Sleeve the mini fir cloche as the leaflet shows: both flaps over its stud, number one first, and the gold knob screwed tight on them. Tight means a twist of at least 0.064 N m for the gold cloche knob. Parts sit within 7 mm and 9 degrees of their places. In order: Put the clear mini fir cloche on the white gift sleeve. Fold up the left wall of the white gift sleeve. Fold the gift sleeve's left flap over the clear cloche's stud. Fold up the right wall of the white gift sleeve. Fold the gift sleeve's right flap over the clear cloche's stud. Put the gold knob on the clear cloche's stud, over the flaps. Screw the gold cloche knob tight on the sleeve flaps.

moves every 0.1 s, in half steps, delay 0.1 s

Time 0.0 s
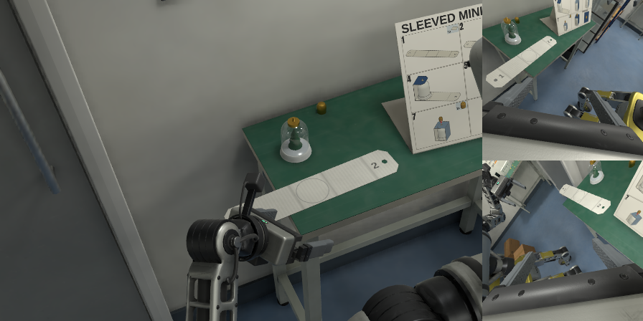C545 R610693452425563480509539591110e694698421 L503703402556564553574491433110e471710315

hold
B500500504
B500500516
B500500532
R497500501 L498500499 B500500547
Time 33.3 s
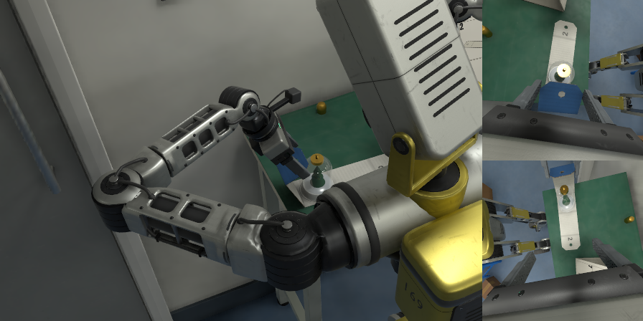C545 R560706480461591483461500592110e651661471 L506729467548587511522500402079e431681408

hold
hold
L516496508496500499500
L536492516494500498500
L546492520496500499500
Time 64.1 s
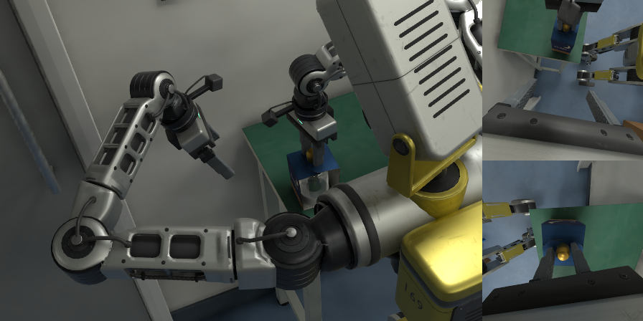C545 R512728468500600500433500574032e579652484 L469703450540591513530500405096e424673377

R500500500500388500500
R500500500500388500500
R500500500500388500500
R500500500500388500500e502516507
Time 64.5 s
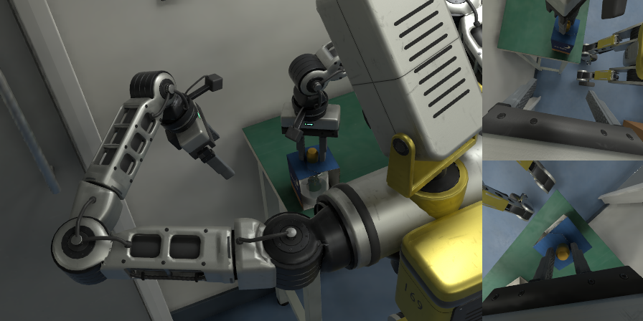C545 R512728468500600500400500500032e580656486 L469703450540591513530500405096e424673377

R500500500500390500500
R500500500500390500500
R500502500500388500500
R500500500500388500500
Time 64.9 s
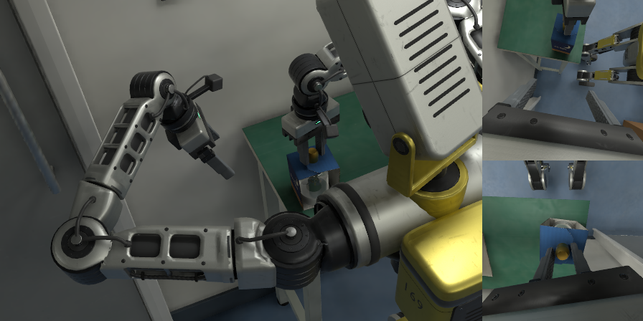C545 R512728468500600500432500426032e581660488 L469703450540591513530500405096e424673377

R500500500501404498486e499508502
R500502500500480500500
R500504500500564500500
R500506500500604500500
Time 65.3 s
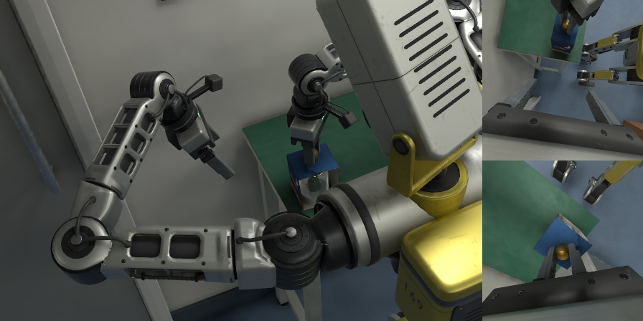C545 R512728468500600500446500416024e581661488 L469703450540591513530500405096e424673377

R500508500500612500500e495482493
R500508500500614500500
R500508500500612500500
R500508500500612500500
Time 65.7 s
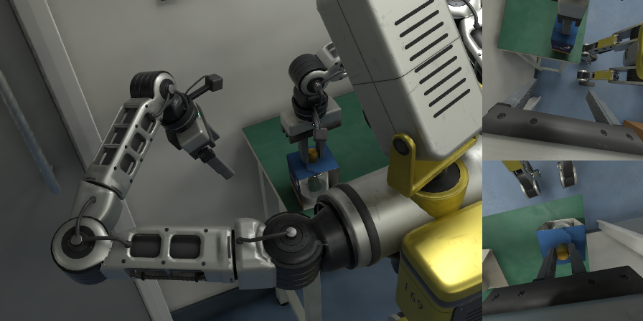C545 R512728468500600500402500483024e580657486 L469703450540591513530500405096e424673377

R500508500500612500500
R500508500500612500500e495478491
R500508500500614500500e495474488
R500508500500614500500e493478489
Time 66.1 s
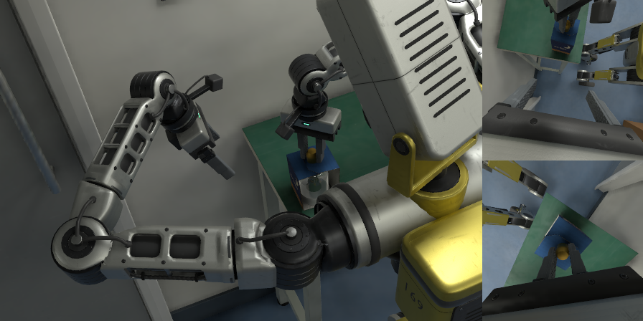C545 R512728468500600500421500561024e579652484 L469703450540591513530500405096e424673377

R500508500500612500500e493480489
R500508500500612500500e495478488
R500506500500598500515e495480488
R500506500500520500508
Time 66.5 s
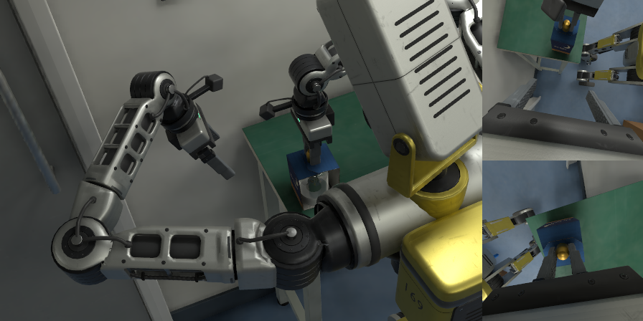C545 R512728468500600500488500599039e578648482 L469703450540591513530500405096e424673377

R500500500500438500500
R502496501500398500500
R500496500500388500500
R500498500500388500500e504516508
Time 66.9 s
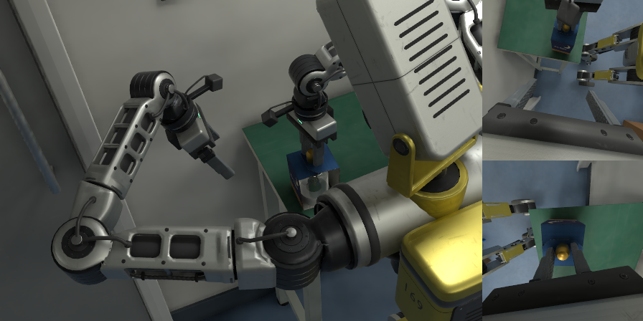C545 R512728468500600500433500574032e579652484 L469703450540591513530500405096e424673377

R500500500500388500500
R500500500500388500500
R500500500500388500500
R500500500500390500500
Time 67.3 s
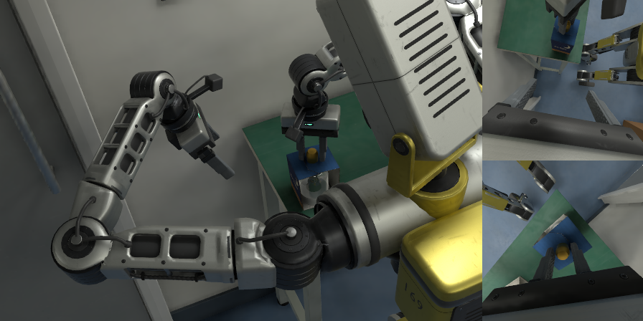C545 R512728468500600500400500500032e580657486 L469703450540591513530500405096e424673377

R500500500500390500500e499514504
R500500500500388500500
R500500500500388500500
R500502500500388500500
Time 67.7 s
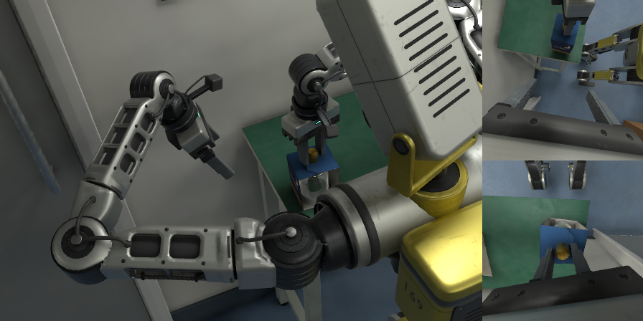C545 R512728468500600500433500426032e581661488 L469703450540591513530500405096e424673377

R500500500501396498500
R500500500500436500500
R500500500500476500500
hold
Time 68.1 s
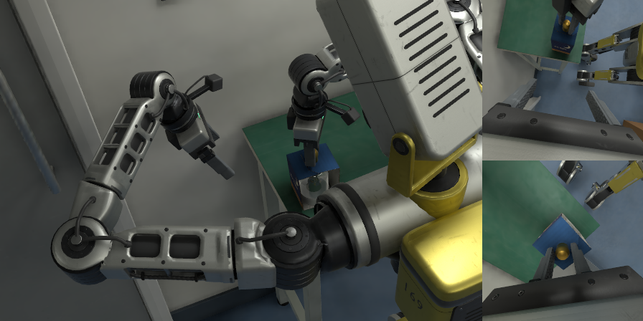C545 R512728468500600500476500403032e581663488 L469703450540591513530500405096e424673377

R500500500500500500486
hold
hold
hold
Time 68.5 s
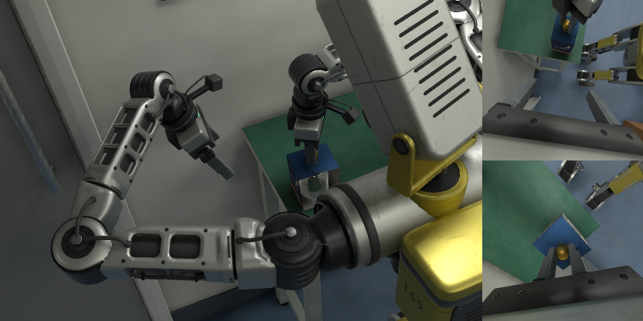C545 R512728468500600500476500403024e581663488 L469703450540591513530500405096e424673377

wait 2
R500502500500546500500e498486496
R500504500500592500500
R500506500500610500500
R500506500500612500500
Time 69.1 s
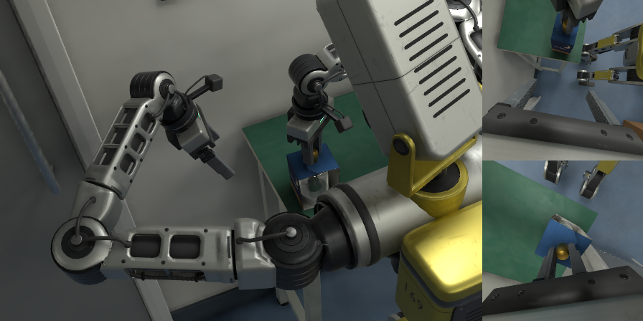C545 R512728468500600500430500429024e581660488 L469703450540591513530500405096e424673377

R500508500500612500500
R500508500500612500500e499482494
R500508500500612500500e496478492
R500508500500610500500e498482493
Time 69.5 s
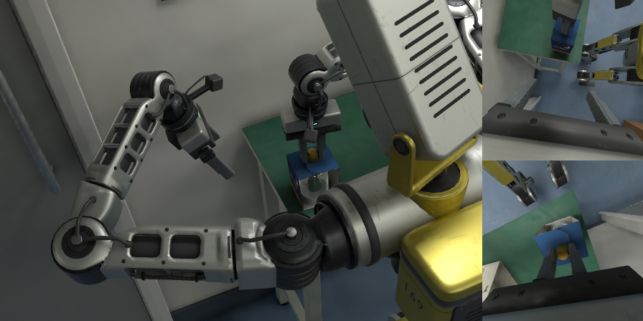C545 R512728468500600500400500504024e580656486 L469703450540591513530500405096e424673377

R500508500500610500500e495486493
R500508500500612500500e496482492
R500508500500612500500e495480491
R500508500500612500500e495480491
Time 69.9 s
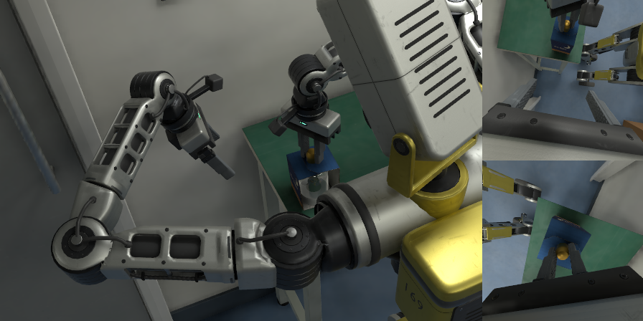C545 R512728468500600500436500576024e579652484 L469703450540591513530500405096e424673377

R500508500500612500500e495478488
R500508500500596500515
R500506500500518500508
R500502500500436500500
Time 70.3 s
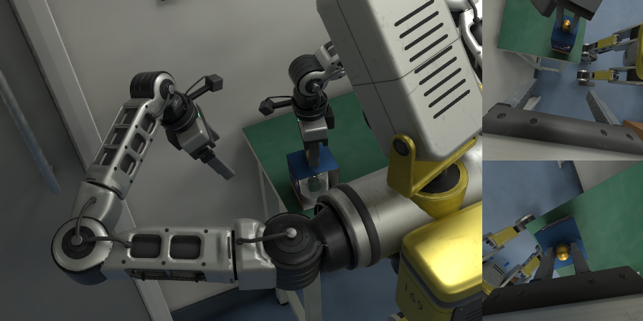C545 R512729468500600500485500599038e578649482 L468703450540591513530500405096e424673377

R501496498500396500500
R501496498500388500500
R500498500500388500500e505516509
R499498502500390500500
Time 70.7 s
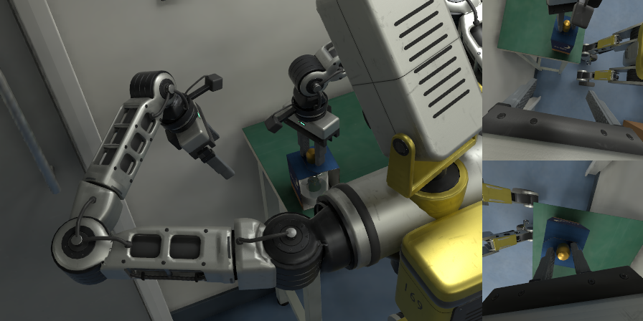C545 R512728468500600500419500558032e580654485 L469703450540591513530500405096e424673377

R500500500500390500500
R500500500500388500500
R500500500500388500500
R500500500500388500500e502514504
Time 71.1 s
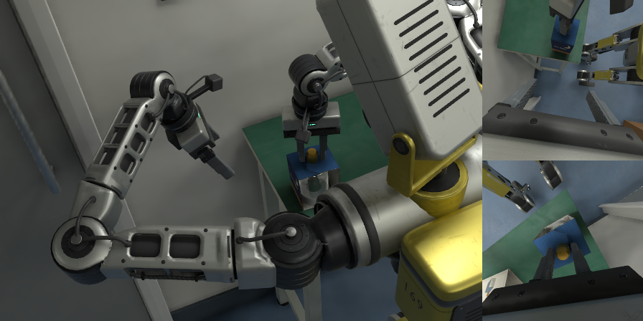C545 R512728468500600500402500479032e580659487 L469703450540591513530500405096e424673377

R500500500500388500500
R500500500500390500500
R500500500500390500500
R502502501501404498486
